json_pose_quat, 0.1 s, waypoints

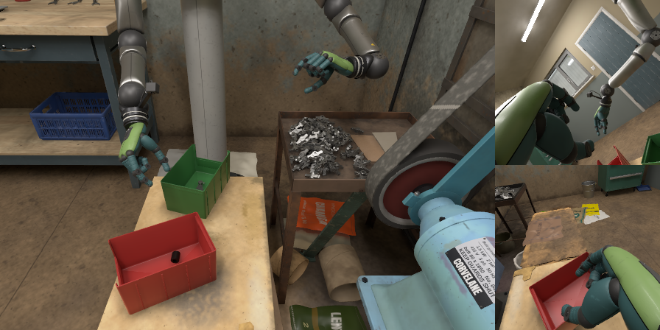R 623 -174 271, 40 53 -75, 79 -61 0, 32, tips 15 14 124, 15 79 125, 6 44 74, -10 40 66, -21 40 59. L 449 244 419, 14 -81 -57, 7 58 -81, 33, tips 16 -14 124, 15 -80 126, 6 -43 74, -10 -40 66, -22 -39 59. Camera 1266 -77 746, -79 16 -59, 19 98 1
{"right": {"position": [0.623, -0.174, 0.271], "rotation": [0.158, -0.840, -0.410, -0.318], "gripper": 0.032, "thumb": [0.015, 0.014, 0.124], "index": [0.015, 0.079, 0.125], "middle": [0.006, 0.044, 0.074], "ring": [-0.010, 0.040, 0.066], "little": [-0.021, 0.040, 0.059]}, "left": {"position": [0.449, 0.244, 0.419], "rotation": [0.080, -0.001, 0.886, -0.456], "gripper": 0.033, "thumb": [0.016, -0.014, 0.124], "index": [0.015, -0.080, 0.126], "middle": [0.006, -0.043, 0.074], "ring": [-0.010, -0.040, 0.066], "little": [-0.022, -0.039, 0.059]}}

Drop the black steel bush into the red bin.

{"done": true}
